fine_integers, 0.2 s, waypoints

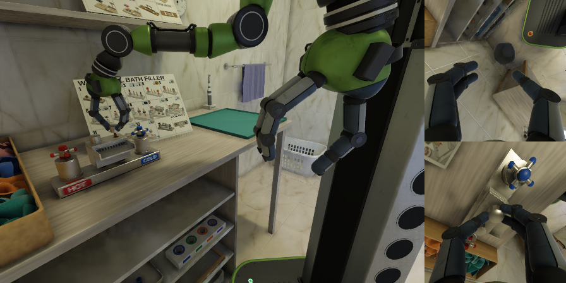R 593 -150 145, -4 0 -100, -100 6 4, 17, tips 0 -18 144, 12 16 146, -12 16 146. L 210 221 202, 38 0 -93, -93 0 -38, 60, tips 0 39 145, 12 -38 146, -12 -38 146. Base. Camera 325 449 314, -4 -93 -36, -100 5 -2
59279,-15003,14545,21324,-22665,-417,1694,0,-1792,14391,1151,1585,14597,-1152,1639,14625,20963,22077,20177,-20091,20158,-3957,5965,0,3893,14519,1152,-3782,14649,-1151,-3782,14649,0,0,0

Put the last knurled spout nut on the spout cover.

59277,-14995,13774,21320,-22669,-412,224,0,417,13392,1151,-350,13758,-1152,-453,13727,20964,22094,20175,-20083,20152,-3958,6050,0,3928,14513,1151,-3862,14652,-1152,-3862,14652,3,2,0
